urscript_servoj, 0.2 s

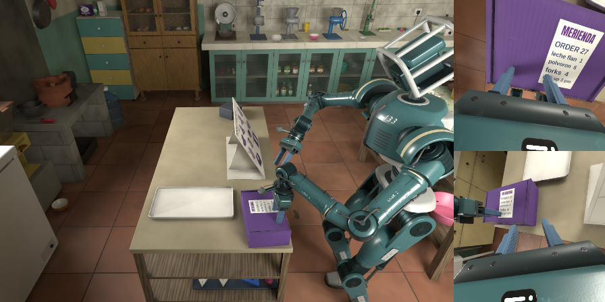R joints 56 51 -72 123 47 -54 60, 465 -86 169, 51 48 -71, 35 -87 -34, 50. L joints 51 27 -56 90 51 -99 54, 501 143 91, 8 1 -100, 9 -100 0, 60. Torso joints 423. Base. Camera 681 1025 980, 1 -83 -55, -100 -1 -1
servoj([0.9759, 0.8838, -1.2484, 2.1399, 0.8136, -0.9405, 1.0392]) # right
rq_move(139) # right
servoj([0.8940, 0.4716, -0.9831, 1.5761, 0.8943, -1.7246, 0.9413]) # left
rq_move(116) # left
set_torso([0.423])
set_base([0.000, 0.000, 0.0000])

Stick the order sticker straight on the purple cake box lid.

servoj([0.9765, 0.8830, -1.2485, 2.1372, 0.8162, -0.9388, 1.0367]) # right
servoj([0.8899, 0.4705, -0.9859, 1.5710, 0.8891, -1.7165, 0.9393]) # left
rq_move(115) # left
